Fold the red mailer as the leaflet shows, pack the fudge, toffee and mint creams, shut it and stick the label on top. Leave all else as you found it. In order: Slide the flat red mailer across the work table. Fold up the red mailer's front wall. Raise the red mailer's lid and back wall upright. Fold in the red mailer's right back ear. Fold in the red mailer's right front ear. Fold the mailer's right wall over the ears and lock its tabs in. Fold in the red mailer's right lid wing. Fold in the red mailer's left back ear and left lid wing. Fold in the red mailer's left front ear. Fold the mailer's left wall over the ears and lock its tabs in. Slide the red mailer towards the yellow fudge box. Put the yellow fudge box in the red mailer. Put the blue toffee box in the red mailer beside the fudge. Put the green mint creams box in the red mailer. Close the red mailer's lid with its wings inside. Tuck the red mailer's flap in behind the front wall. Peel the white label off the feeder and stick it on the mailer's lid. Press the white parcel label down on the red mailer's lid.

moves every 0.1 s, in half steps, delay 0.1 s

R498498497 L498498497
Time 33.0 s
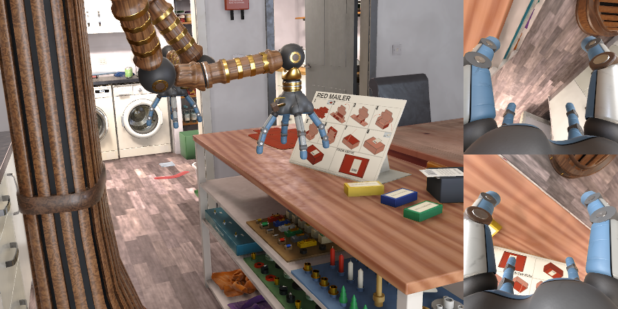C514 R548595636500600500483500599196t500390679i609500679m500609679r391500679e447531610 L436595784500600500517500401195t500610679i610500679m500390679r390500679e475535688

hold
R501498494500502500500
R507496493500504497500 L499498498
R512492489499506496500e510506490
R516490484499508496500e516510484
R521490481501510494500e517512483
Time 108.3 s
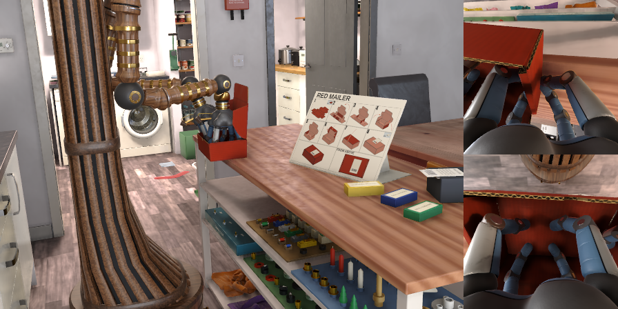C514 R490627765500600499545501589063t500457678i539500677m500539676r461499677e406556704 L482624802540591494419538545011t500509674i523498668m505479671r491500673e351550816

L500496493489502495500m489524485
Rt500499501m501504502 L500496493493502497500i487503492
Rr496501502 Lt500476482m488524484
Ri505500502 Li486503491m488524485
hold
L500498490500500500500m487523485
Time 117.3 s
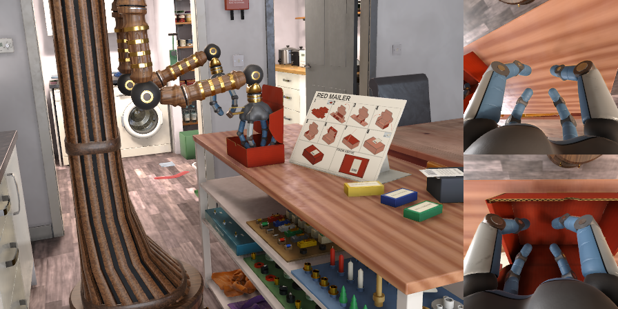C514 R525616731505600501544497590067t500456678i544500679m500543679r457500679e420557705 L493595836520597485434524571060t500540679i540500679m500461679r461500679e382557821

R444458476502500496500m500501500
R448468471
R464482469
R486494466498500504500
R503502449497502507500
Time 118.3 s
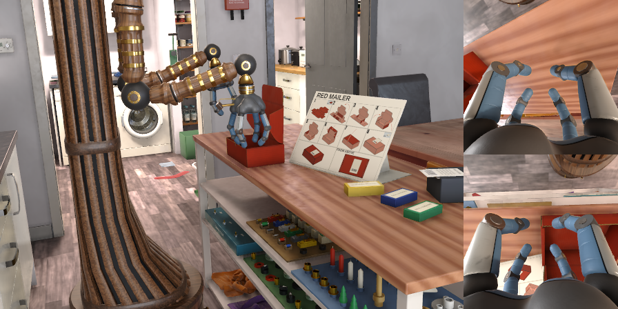C514 R515604707502600501546499589070t500456678i545500679m500545679r456500679e414557703 L493595836520597485434524571060t500540679i540500679m500461679r461500679e382557821

R525498421499522498500
R516500440497522500500
R509498467497514500500
R501498492
hold
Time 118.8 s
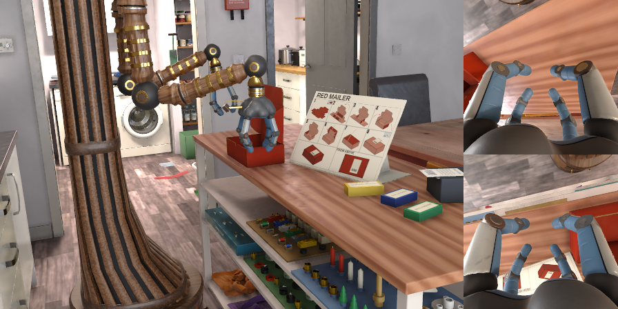C514 R522605685500600500562500579070t500456678i545500679m500545679r456500679e422557702 L493595836520597485434524571060t500540679i540500679m500461679r461500679e382557821

hold
hold
hold
R498488501e504490502 L500488500e503490498
R498472501e504474502 L498472501e503474498
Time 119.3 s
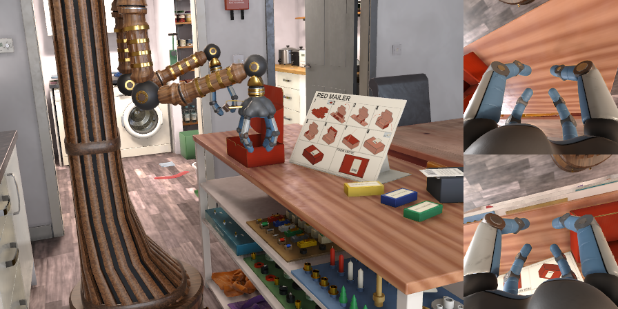C514 R522604685500600500562500579070t500456678i545500679m500545679r456500679e422557702 L493595836520597485434524571060t500540679i540500679m500461679r461500679e382557821

R499460498e503462500 L497462500e503462500
R497462500e502460499 L497462500e501460502
R497472500e502470499 L497472500e503470500
Re503486500 L497488500e502486499
hold
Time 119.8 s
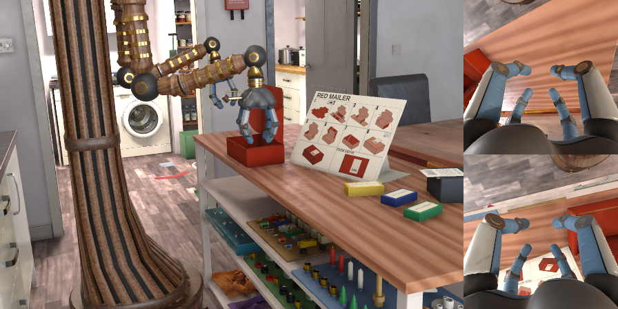C514 R522596685500600500562500579070t500456678i545500679m500545679r456500679e422548702 L493587836520597485434524571060t500540679i540500679m500461679r461500679e382548821

R498498501
hold
L498498501
B500499500
R497498500 B499495503
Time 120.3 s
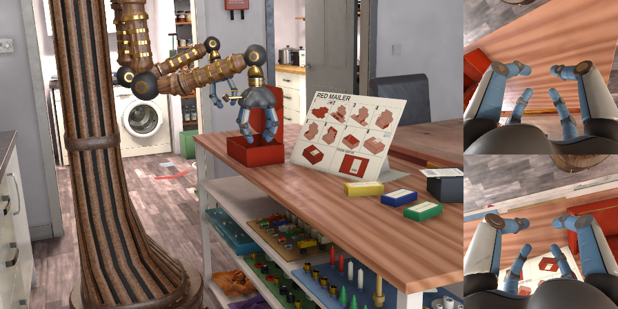C514 R522596685500600500562500579070t500456678i545500679m500545679r456500679e422548702 L493587836520597485434524571060t500540679i540500679m500461679r461500679e382548821

B497487508
B496477514
B495469519
B493461524
B492455528
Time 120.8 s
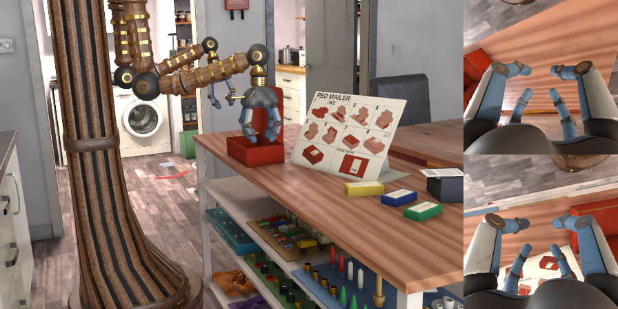C514 R525595682500600499558501581070t500456678i545500679m500545679r456500679e425548695 L490587832521597486431525568060t500540679i540500679m500461679r461500679e381548812

B491449531
B491445534
B490441537
B490438538
B490437539
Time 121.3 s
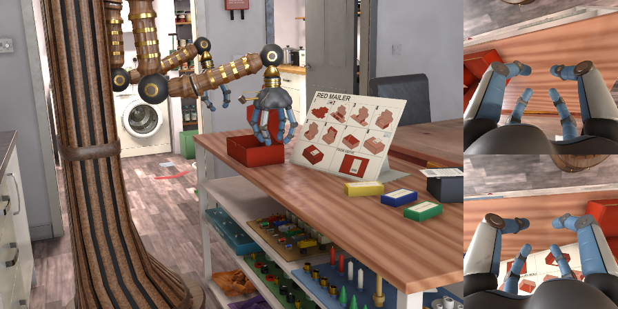C514 R537596671500600500548500588070t500456678i545500679m500545679r456500679e435548672 L484587815522597489423524559060t500540679i540500679m500461679r461500679e377548782

B490438539
B490439538
B490442535
B491446533
B492451530
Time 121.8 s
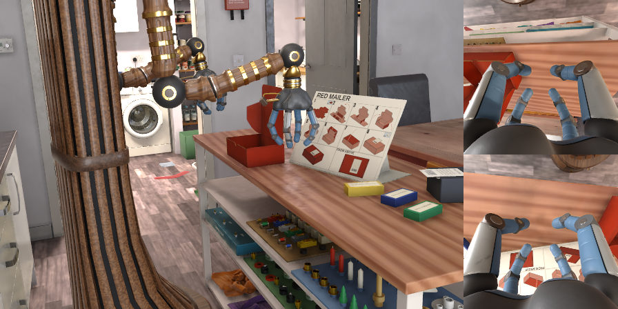C514 R551596660500600500536500593070t500456678i545500679m500545679r456500679e452548646 L479586797523597492416524549060t500540679i540500679m500461679r461500679e378548747

B493457527
B494465522
B495473517
B496481512
B498489507
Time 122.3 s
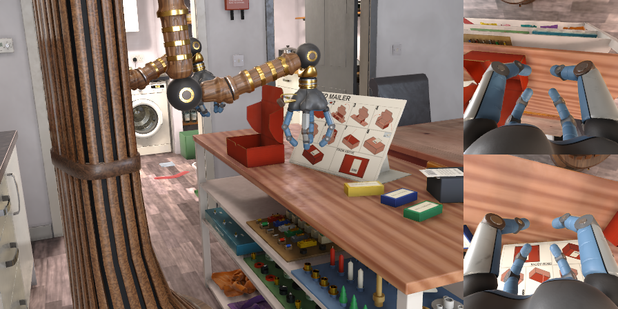C514 R563596654500600500526500597070t500456678i545500679m500545679r456500679e464548631 L477586781524597495411524539060t500540679i540500679m500461679r461500679e381548724

hold
hold
hold
hold
hold
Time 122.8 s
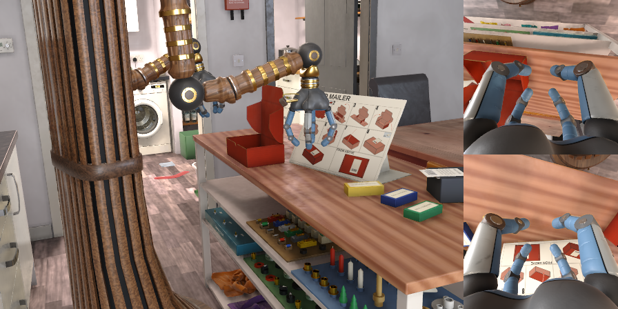C514 R564596654500600500525500597070t500456678i545500679m500545679r456500679e466548629 L477587780524597495411524538060t500540679i540500679m500461679r461500679e382548722

R515508480503506500500t500497500i503500500m500503500r497500500
R533518460503514500500t500492500i508500500m500508500r491500500
R546526448503520500500t500487500i513500500m500513500r486500500
R553530440504522502500t500488500i513500500m500512500r487500500
R557530435506524501500i508500500r492500500
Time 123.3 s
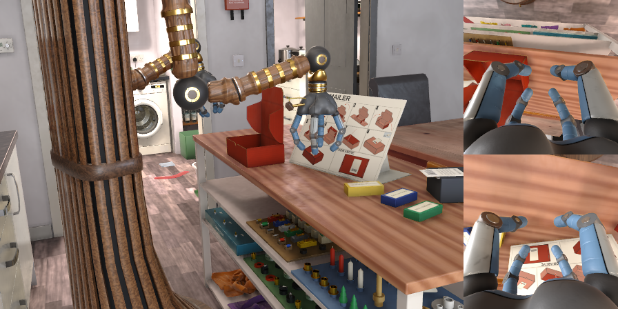C514 R571600646499600501534499594085t500447679i552500679m500552679r448500679e470548629 L477586780524597495411524538060t500540679i540500679m500461679r461500679e382548722

R558530432504526499500
R558530432504526499500
R557530435504524499500
R556530436504524499500
R553528440504522499500
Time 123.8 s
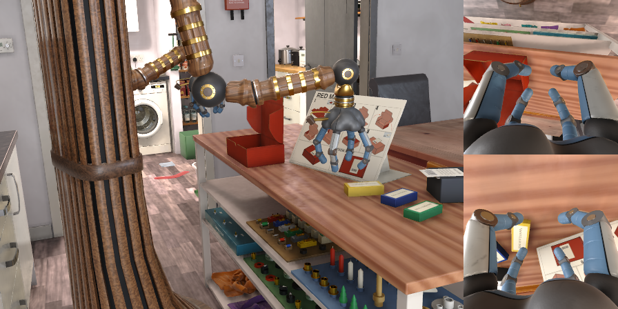C514 R586608630498600507553495585100t500440679i560500679m500560679r440500679e485546629 L477586780524597495411524538060t500540679i540500679m500461679r461500679e382548721

R543522450502518499500
R531516461502516499500
R515508480
R503500493
hold
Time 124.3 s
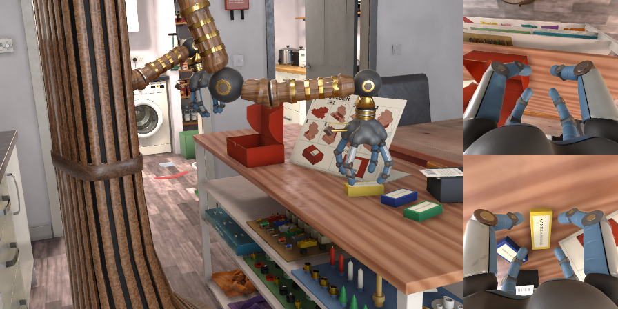C514 R598615617499599511567493574100t500440679i560500679m500560679r440500679e496543628 L477586780524597495411524538060t500540679i540500679m500461679r461500679e382548721

hold
hold
hold
hold
R497496502
hold
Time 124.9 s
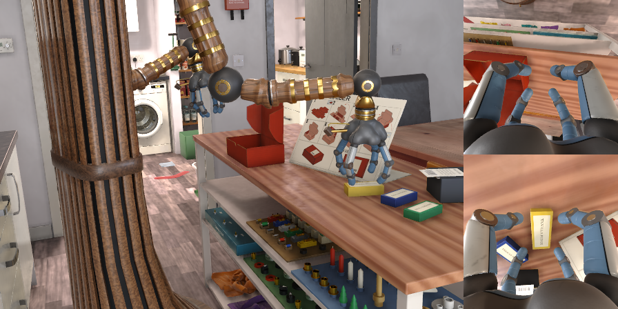C514 R598615617499599510567493574100t500440679i560500679m500560679r440500679e496543628 L477587780524597495411524538060t500540679i540500679m500461679r461500679e382548721

hold
hold
R507516503500502500500r501500500
R515534507
R512536506
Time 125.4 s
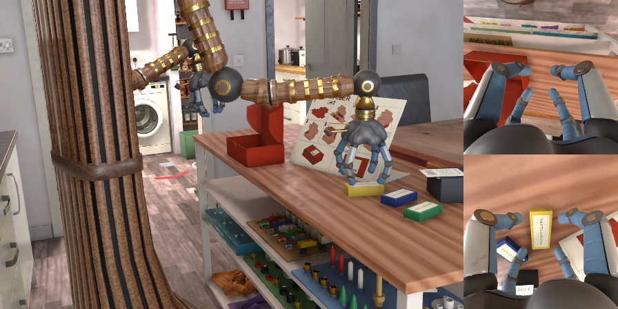C514 R599616617499599510567493574100t500440679i560500679m500560679r440500679e497542628 L477586780524597495411524538060t500540679i540500679m500461679r461500679e382548721

R504530502499500498500
R497526500
R496524501
R496514501
hold
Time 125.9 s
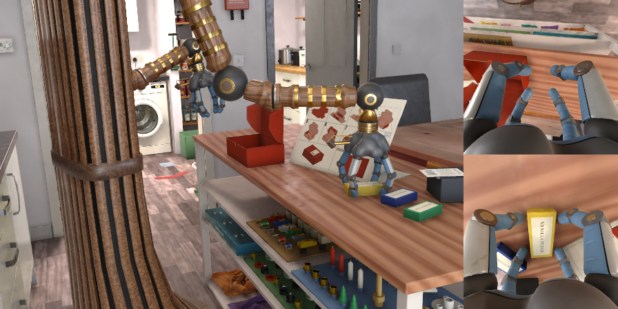C514 R601625618499600510568493573100t500440679i560500679m500560679r440500679e499542628 L477586780524597495411524538060t500540679i540500679m500461679r461500679e381548721

hold
Rt500502500i497500500m500497500r503499500
Rt500508500i492500500m500492500r508500500
Rt500511500i488500500m500488500r512500500
Rt500511500i488500500m500488500r512500500
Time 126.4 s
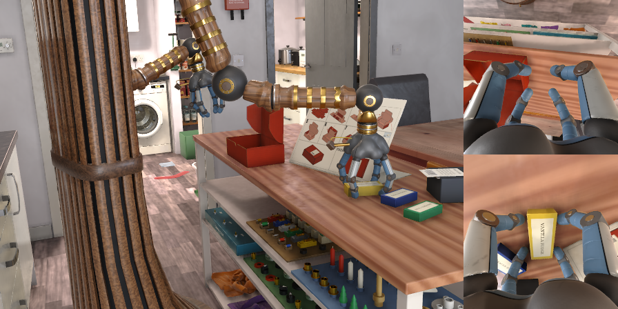C514 R601626618500600510568493573094t500443679i557500679m500557679r443500679e499542628 L477587780524597495411524538060t500540679i540500679m500461679r461500679e382548721

Rt500511500i488500500m500488500r512500500
Rt500505500i496500500m500499500r504500500
Rt500501499i495500498m500496498r504500498
Rt500504497i491499496m499490496r509500496
Rt500506497i488498495m499487495r511500496
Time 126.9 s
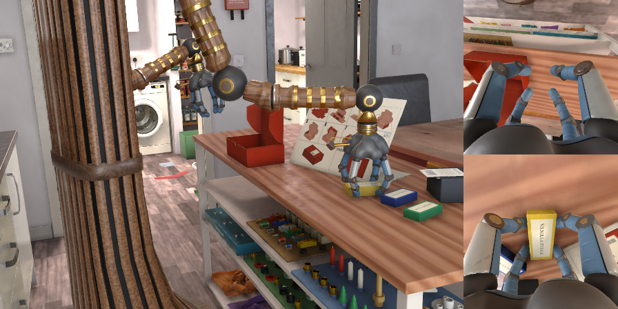C514 R601626618500600510568493573076t500453679i548501680m500548679r453500679e499542628 L477586780524597495411524538060t500540679i540500679m500461679r461500679e382548721

Rm499489497r510501497
Ri491498497m499491497r509502497
hold
Ri492497498m498492498
Rr509503497
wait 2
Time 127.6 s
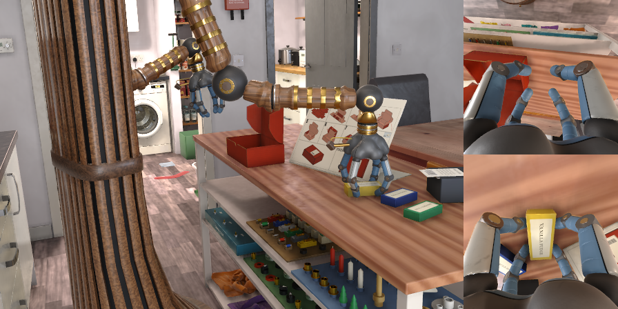C514 R601626618500600510568493573073t500453678i545501678m501545678r454499678e499542628 L477586780524597495411524538060t500540679i540500679m500461679r461500679e382548721

R498494501
hold
Ri491496497m497492497
hold
hold
R497474500
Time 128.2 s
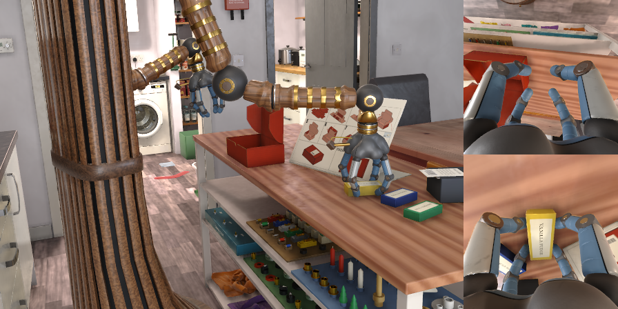C514 R601626618500600510568493573073t500453678i545500678m501545678r454499678e499542628 L477586780524597495411524538060t500540679i540500679m500461679r461500679e382548721

R496454501i492496497m496492498
R489452505
R476458512500498500500
R457464526500494500500
R436470540500492500500i492495498r509504498
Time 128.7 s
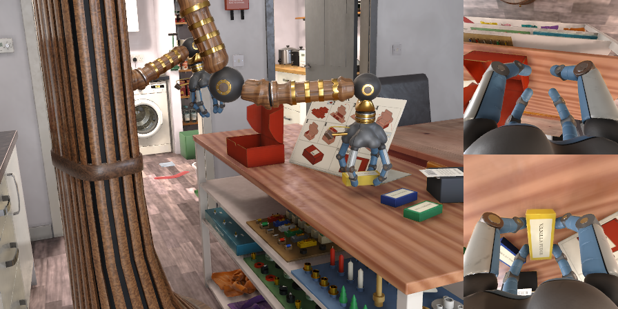C514 R599618619500600510567493573073t500453678i545500678m501545678r454499678e495543628 L477586780524597495411524538060t500540679i540500679m500461679r461500679e381548721

R421474551500492500500
R414478555501490502500
R412482559501490502500
R413484561501490502500
R412486562501490502500i492494498m495492498r510504497
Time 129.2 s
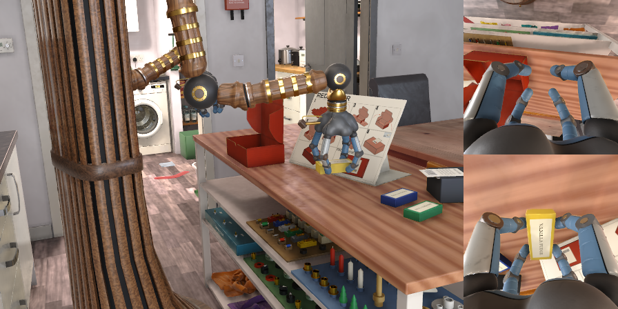C514 R578610633500600509561493579073t500453678i545500678m501545678r454499678e474547628 L477586780524597495411524538060t500540679i540500679m500461679r461500679e382548721

R413488564501490502500
R414488563501492502500
R416488564501492502500
R417490566501490502500
R417492566501490502500
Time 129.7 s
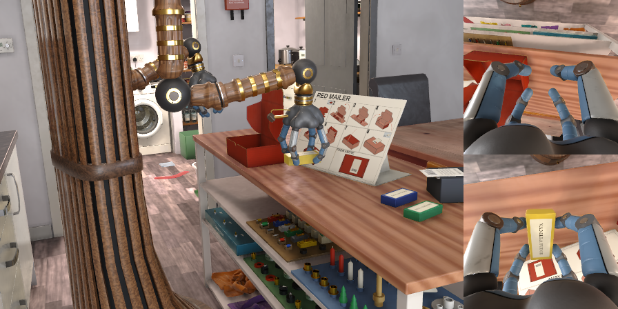C514 R555607650499600509554493584073t500453678i545500678m501545678r454499678e454548625 L477587780524597495411524538060t500540679i540500679m500461679r461500679e382548722

R419492569501492502500
R421492572501492502500
R425492575501492502500
R428492578503494500500t500507498m494493498e472494495
R433494582503496500500
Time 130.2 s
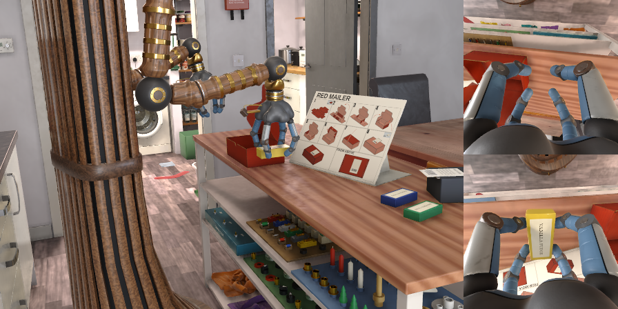C514 R533605670498600509547494588073t500453678i545500678m501545678r454499678e441546621 L477587780524597495411524538060t500540679i540500679m500461679r461500679e382548722

R441494586501496502500
R451496591
R461498594
R466498597
R464498599
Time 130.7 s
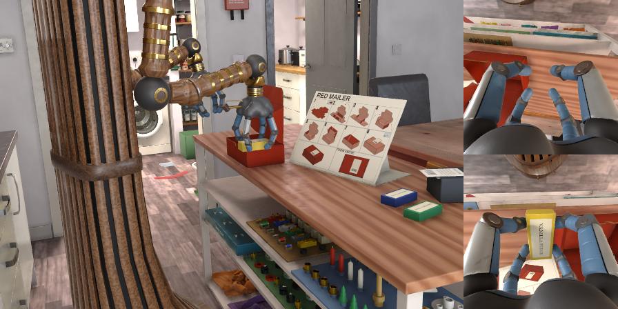C514 R519604695497600509545494589073t500453678i545500678m500545678r454499678e442546622 L477587780524597495411524538060t500540679i540500679m500461679r461500679e382548722

R464498599
R466498597
R470496597
R479496595
R496498596
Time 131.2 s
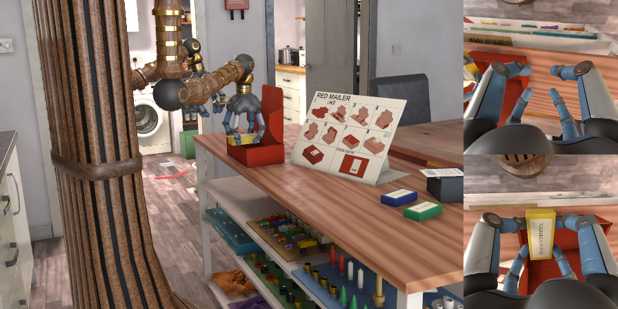C514 R509604722497600508545494589073t500453678i545500678m500545678r454499678e455548630 L477587780524597495411524538060t500540679i540500679m500461679r461500679e382548722

R512498594
R519498579
R520496559
R512496531
R505496507
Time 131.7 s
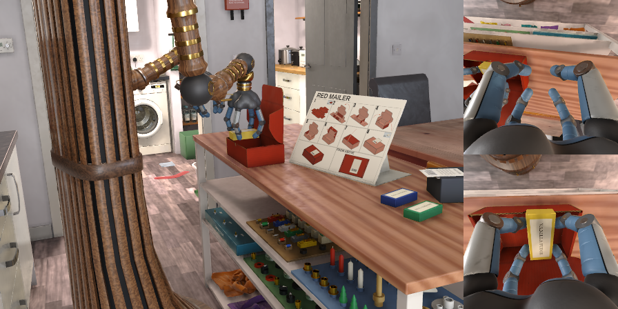C514 R512605746497600508545494589073t500453678i545500678m500545678r454499678e474546644 L477587780524597495411524538060t500540679i540500679m500461679r461500679e382548721

hold
hold
R500498497502500499500
hold
R507502507503498500500
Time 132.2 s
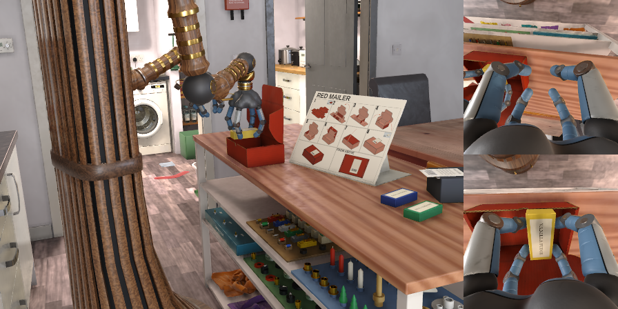C514 R512604747497600509545493589073t500453678i545500678m500545678r454499678e475546644 L477587780524597495411524538060t500540679i540500679m500461679r461500679e381548721

R522506517506498501500
R524514520506498501500
R515526511
R505542504
R500556500
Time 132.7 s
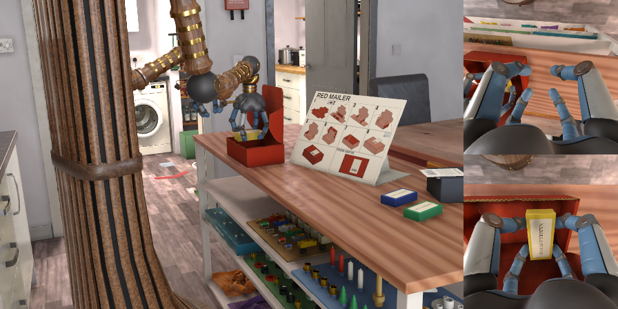C514 R516608751496599512543491590073t500453678i545500678m500545678r454499678e478545646 L477587780524597495411524538060t500540679i540500679m500461679r461500679e382548721

R497556500
R499544498
R499534498i493494498r511505496
R499528498
R499518498t500504499i496497499m497496499r505502498
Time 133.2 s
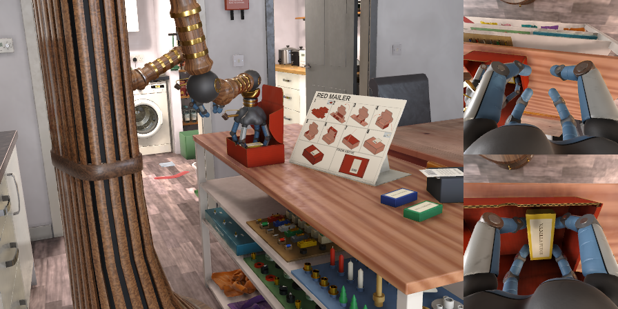C514 R517622751496599512543491590073t500453678i545500678m500545678r454499678e478545647 L477587780524597495411524538060t500540679i540500679m500461679r461500679e381548721

Rt500499500i499500500m499500500r500500501
Ri501500500m500501500r499500500
R499494498t500499500i502499500m500502500r499501500
Rt500498500i502499500m499502500r498501500
Rt500497500i503499500m499503500r497501500
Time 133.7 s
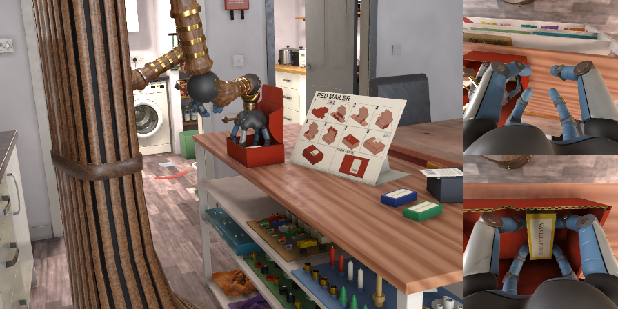C514 R516624751496599512543491590076t500451678i547501679m501547678r452498679e478545647 L477587780524597495411524538060t500540679i540500679m500461679r461500679e381548721

Rt500492500i508499500m499509500r492501500
Ri508499500m499509500
Rt500497500m500506500
Ri502500500m500501500
hold
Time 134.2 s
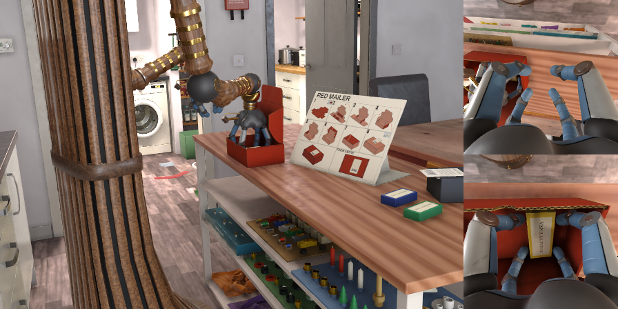C514 R517624751496599512543491590094t500444678i556500679m500557679r444500679e478545647 L477587780524597495411524538060t500540679i540500679m500461679r461500679e381548721

R501500494
hold
hold
hold
R499476498
R499452498
